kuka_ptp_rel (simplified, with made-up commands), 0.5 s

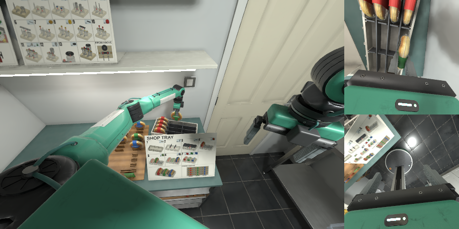R joints 108 41 -81 127 -66 98 -91, 403 -131 524, 0 0 -100, 0 -100 0, 110. L joints 67 24 -68 44 68 -84 -58, 770 305 171, -3 -1 -100, 97 26 -3, 17. Torso joints 873. Base. Head 26 43. Camera 131 37 809, 65 32 -68, 44 -90 0

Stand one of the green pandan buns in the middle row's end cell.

R: PTP_REL {A1 0.02, A2 0.00, A3 0.01, A4 0.06, A5 0.02, A6 -0.01, A7 0.06}
L: PTP_REL {A1 -3.01, A2 -5.47, A3 0.48, A4 -11.74, A5 -1.27, A6 6.43, A7 -5.61}
L: GRIP(31.8)
